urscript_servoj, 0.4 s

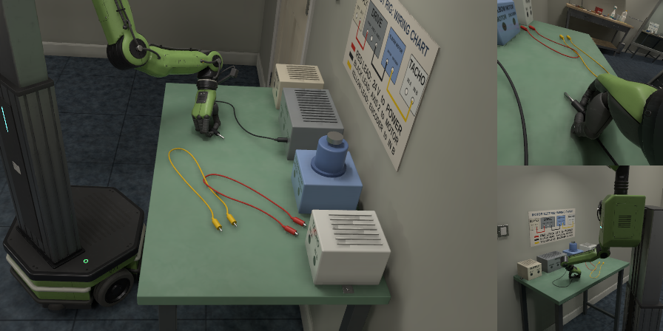R joints -7 28 81 -103 160, 260 -471 -5, 11 -27 -96, -93 -37 0, 8, tips 18 29 106, 18 60 107, 6 44 74, -10 40 66. Torso joints 851. Base. Camera -661 -1378 857, 62 51 -60, 68 -73 9
servoj([-0.1189, 0.4952, 1.4152, -1.7993, 2.7953])
rq_move(234)
set_thumb([0.018, 0.029, 0.106])
set_index([0.018, 0.060, 0.107])
set_middle([0.006, 0.044, 0.074])
set_ring([-0.010, 0.040, 0.066])
set_torso([0.851])
set_base([0.000, 0.000, 0.0000])

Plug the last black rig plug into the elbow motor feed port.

servoj([-0.1204, 0.4968, 1.4114, -1.7958, 2.7939])
rq_move(251)
set_thumb([0.018, 0.034, 0.105])
set_index([0.019, 0.054, 0.105])
set_middle([0.006, 0.044, 0.071])
set_ring([-0.010, 0.040, 0.063])
set_base([0.000, 0.000, -0.0002])
